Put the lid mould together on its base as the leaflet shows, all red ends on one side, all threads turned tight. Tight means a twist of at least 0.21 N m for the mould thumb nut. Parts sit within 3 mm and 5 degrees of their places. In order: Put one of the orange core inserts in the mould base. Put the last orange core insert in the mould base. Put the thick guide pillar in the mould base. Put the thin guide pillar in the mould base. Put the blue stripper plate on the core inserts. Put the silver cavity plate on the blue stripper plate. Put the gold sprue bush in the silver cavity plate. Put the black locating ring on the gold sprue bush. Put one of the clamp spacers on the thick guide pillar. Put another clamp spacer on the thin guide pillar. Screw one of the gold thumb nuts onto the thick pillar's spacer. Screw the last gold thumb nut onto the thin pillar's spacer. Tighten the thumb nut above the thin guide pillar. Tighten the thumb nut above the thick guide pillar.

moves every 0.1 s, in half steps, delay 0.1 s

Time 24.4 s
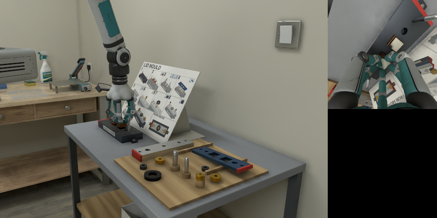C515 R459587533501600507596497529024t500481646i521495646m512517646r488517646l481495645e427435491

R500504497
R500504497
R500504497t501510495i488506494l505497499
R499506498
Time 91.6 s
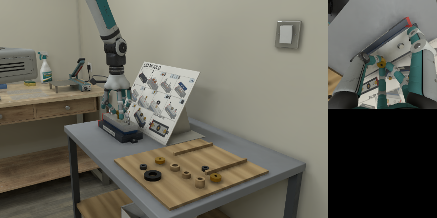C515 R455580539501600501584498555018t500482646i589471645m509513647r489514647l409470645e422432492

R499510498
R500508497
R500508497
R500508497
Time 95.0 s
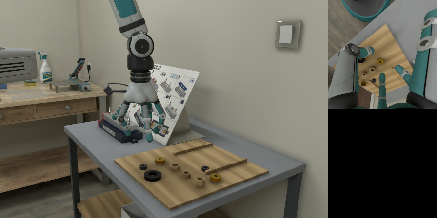C515 R485574461500600501584499555072t500456647i613464629m525535646r474536647l390465632e439421449

R535564405l496499496
R527564428497500500500
R513546461
R505524486l496498496
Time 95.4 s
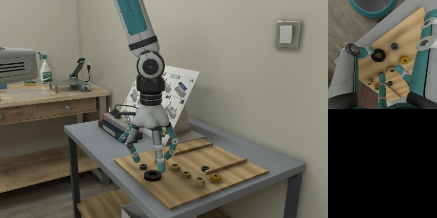C515 R492585442500600501584499555072t500456647i613464629m525535646r474536647l390465632e450431438

R500508497
R500502500l497499497
Rl500500499
hold
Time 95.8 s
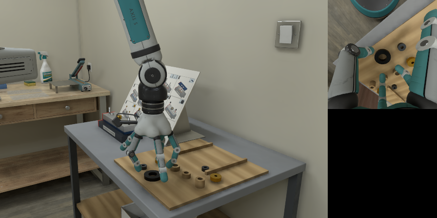C515 R494590438500600500584500555072t500456647i613464629m525535646r474536647l387463629e453434437

hold
hold
Rl500500501
R494498502
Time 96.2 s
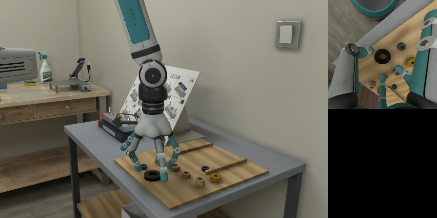C515 R494590438500600500584500555072t500456647i613464629m525535646r474536647l388464629e453434437

Rl500500501
hold
hold
R497506500t500504500m498497500r502497500
R497514500t500505500m497496500r503496500
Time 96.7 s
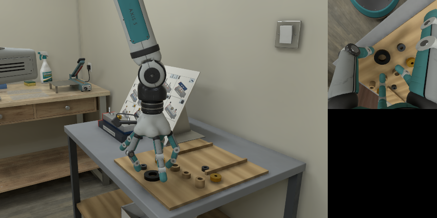C515 R493590438500600500584500555072t500456647i613464629m525535646r474536647l388464630e453434437

R496520501t500505500
R496520501t500505500m497496500r503496500
R497520500t500505500m497496500r503496500
R497518500t500505500m497496500r503496500
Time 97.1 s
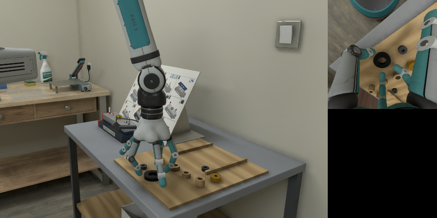C515 R493594439500600500584500555061t500461647i613464629m523531646r477532647l388464630e455437438

R497512500t500505500m497496500r503496500
R498508501t500505500m497496500r503496500
R500504500t500505500m497496500r503496500
Rt500505500m497496500r503496500
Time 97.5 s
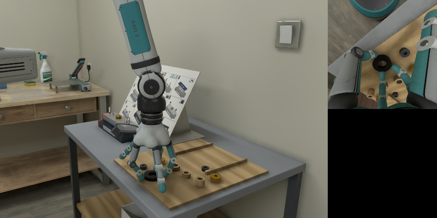C515 R493598439500600500584500555050t500468647i613464629m519527646r480527647l388464630e456440438

R497502500t500505500m497496500r503496500
Rt500502499m499499499r501498499
Rt500507496i498500502m496495497r504495497l501500501
Rt500511494i494502505m494492495r506491495l504501503
Rt500513494m493490495r507490495l507502506
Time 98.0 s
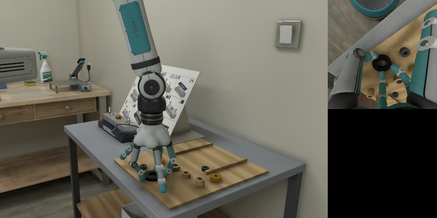C515 R493598439500600500584500555045t500471647i613464629m518524647r482526647l388464630e456440438

Ri494502505l507502505
Ri494502505m494491496l506502505
Ri494502505l506502505
Ri494502504l506502504
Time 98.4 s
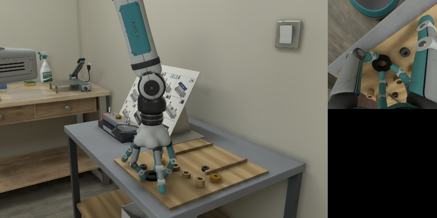C515 R493598439500600500584500555043t500472646i606466635m517524646r482525646l396466637e457440438

R496488501i494502504
R493470507i495502503l502501502
R488440528i494502504r507491496l504502502
R476416552500498500500i494502503m493492496l505502503
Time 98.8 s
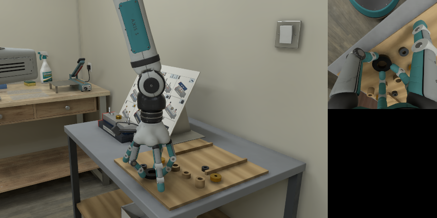C515 R493595439500600500584500555043t500472646i599468640m517523646r482525646l402468641e455438438

R467406581500496500500l503501502
R458412602501494502500l504501502
R455440612501494502500t500511495i496501502
R455468614500494500500l502500501
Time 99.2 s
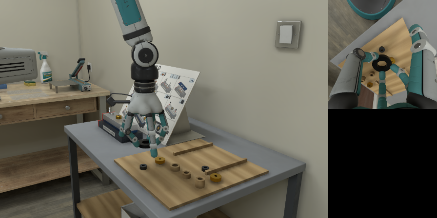C515 R487577456500600500582500557043t500472646i593470644m517524646r482525646l405469643e442423447

R455488614501494502500r508491496l502500500
R455496614501494502500
R456500613501494502500
R456500613503494500500l502501501
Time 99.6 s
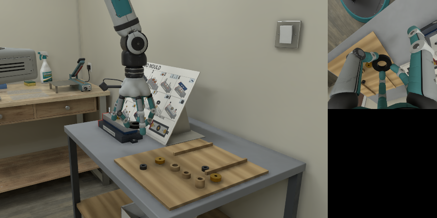C515 R478573477500600500580500560043t500472646i589471645m517524646r482525646l409470644e434420461

R455500612503494500500
R455498614501494502500
R455498614501494502500
R456500613503494500500
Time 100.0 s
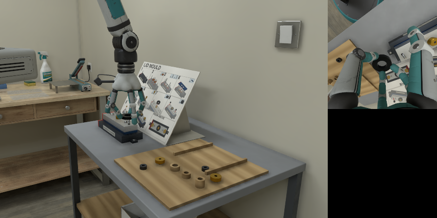C515 R467573505500600500577500564042t500472646i589471645m517524646r482525646l411471645e428422474

R457500611503494500500
R460502608502494499500
R466518589
R474530566501496502500
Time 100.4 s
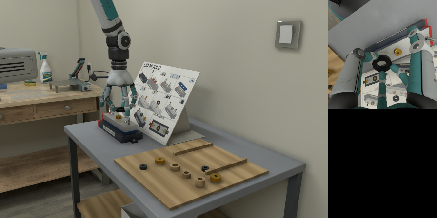C515 R458573530500600500574500567042t500472646i589471645m517524646r482525646l411471645e422426486

R486530535
R495522511
R500510500
hold
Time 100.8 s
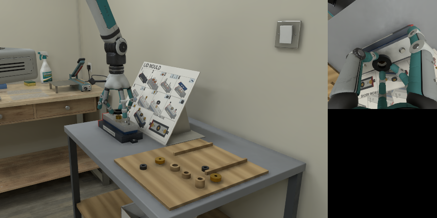C515 R454580539500600500573500569042t500472646i589471645m517524646r482525646l411471645e422432493

R500498497
hold
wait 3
R502498496
hold
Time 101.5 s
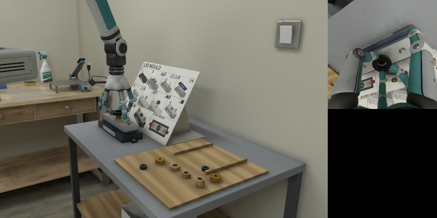C515 R454580539500600500573500569042t500472646i589471645m517524646r482525646l411471645e422432493

hold
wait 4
R500498497500500497500t500511496r509491495
R500502497499500496500
R502504499
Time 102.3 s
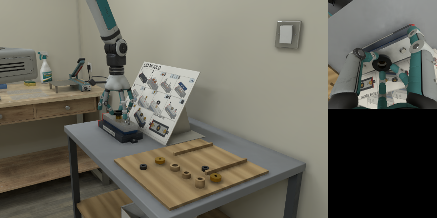C515 R455580539500600500573500569042t500472646i589471645m517524646r482525646l411471645e422432493

R502504499499500498500
R500502497
R499504498
R500506497
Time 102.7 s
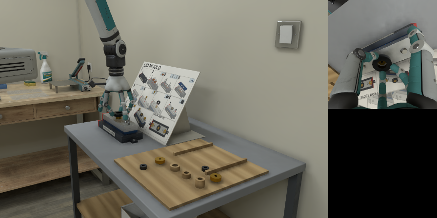C515 R455581539502600499573499569042t500472646i589471645m517524646r483525646l411471645e422433494

R500508497
R500508497
R499508498
R500508497
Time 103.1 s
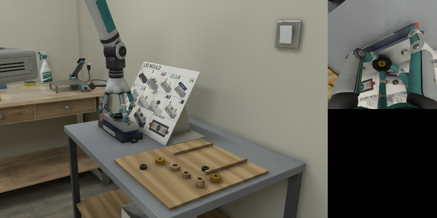C515 R455584539502600499573499569042t500472646i589471645m517524646r483525646l411471645e422435495

R500506497
hold
hold
Rt500508496m495494497r506493496
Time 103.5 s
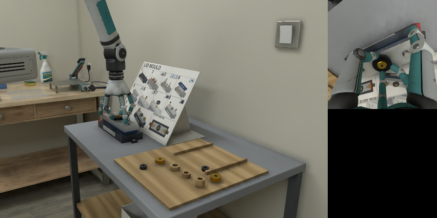C515 R455585539502600499573499569042t500472646i589471645m517524646r483525646l411471645e423436495

Rt500503499m498498499r502497499
Rt500499500m500501500r500501500
R500494497m500501500r500501500
R500482497t500499500m500501500r500501500
R501468494t500499500m501501500r500501500
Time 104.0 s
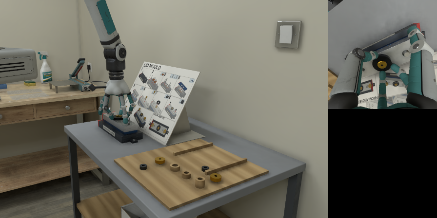C515 R455584539502600499573499569046t500470646i589471645m518525646r482526647l411471645e423435495

R506450478t500496500i503499499m502502500r498502500l497499499
R516442457500498500500t500493500i513496492m504506500r496505500l488496493
R526458427500496500500t500493500i517494489m504505500r496504500l484495491
R536482400501494502500i516495489l482494488
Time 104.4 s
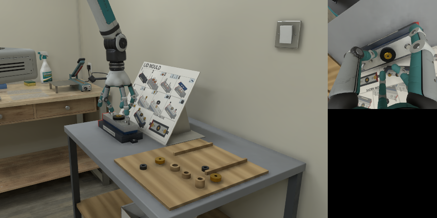C515 R456575535502600500572499569051t500467646i593470644m519527646r480528647l408470644e421428489

R541494386500494503500i512496491l488496491
R542498383498494501500i508497494l493498494
R540500382500494500500
R540498382500494500500i503499498l496499496
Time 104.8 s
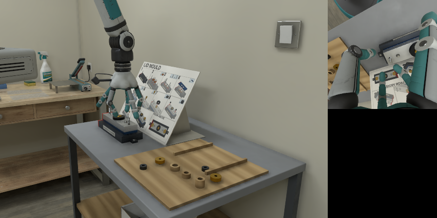C515 R466573509501600500569499573060t500462647i611464631m522530646r478531647l392465633e426422477

R540498382498492501500
R540500382498492501500
R540504382499494498500
R540510382499494498500
